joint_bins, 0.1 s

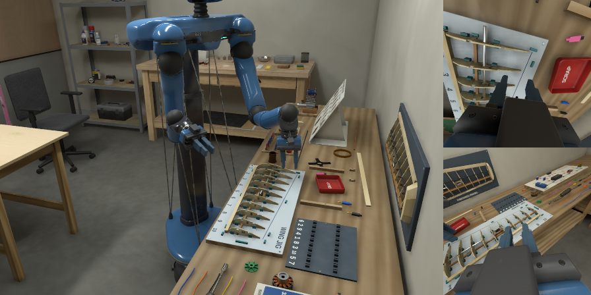R joints 33 -16 144 34 -66 -28, 467 -330 204, 94 0 -34, 0 -100 0, 23. L joints -24 36 80 -2 -110 146, 601 -6 83, 10 -1 -99, 83 55 8, 40. Torso joints 627. Base. Camera 1448 -1096 752, -70 59 -40, 65 76 -2

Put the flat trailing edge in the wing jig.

128 128 128 128 128 128 62 136 126 132 128 127 120 109 128 128 128 128
